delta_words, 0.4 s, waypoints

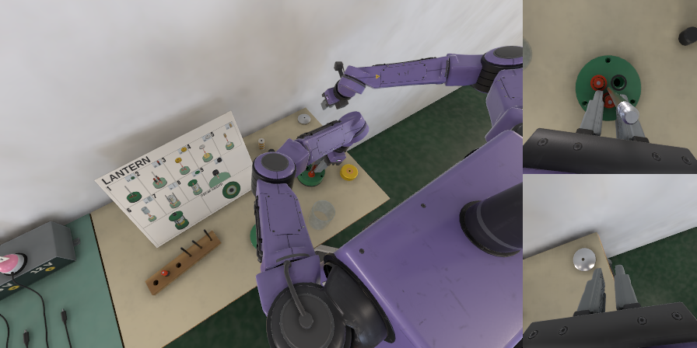R 238 703 683, -16 90 40, 93 0 36, 19. L 181 759 437, -33 94 -8, -23 0 97, 23. Base. Camera 814, -3 88 47, 100 3 0

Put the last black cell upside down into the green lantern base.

R right 0 L right 8 up 27 away 3 tipaway 0 open 5 B500500500
